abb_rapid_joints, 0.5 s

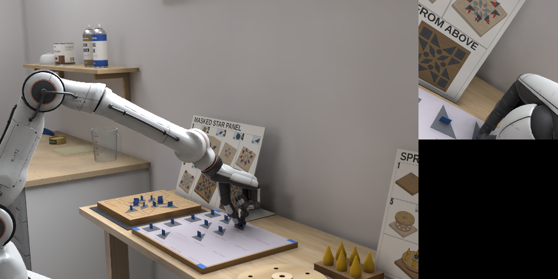R joints 36 18 101 17 22 -33, 640 -360 38, 10 -4 -99, 89 -44 11, 0, tips 22 57 176, 24 74 178, 9 62 103, -14 57 92, -30 56 83. Torso joints 411. Base. Camera -714 -1311 563, 78 61 -17, 61 -79 -3
MoveAbsJ [36.0,18.4,101.1,16.7,21.8,-33.2], vmax, fine, tool0;
g_MoveTo 0.0;
Set_thumb [21.7,56.6,176.5];
Set_index [23.8,74.5,178.2];
Set_middle [9.1,62.0,103.0];
Set_ring [-14.1,57.3,91.8];
Set_little [-30.2,56.0,83.1];
Set_torso [411.2];
Set_base [0.0,0.0,0.0];

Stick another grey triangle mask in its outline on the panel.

MoveAbsJ [35.8,17.8,100.8,14.2,22.5,-31.0], vmax, fine, tool0;
Set_thumb [22.6,66.4,173.4];
Set_index [25.2,65.6,174.7];
Set_middle [9.1,61.9,94.2];
Set_ring [-14.0,58.3,83.8];
Set_little [-29.4,57.8,76.3];
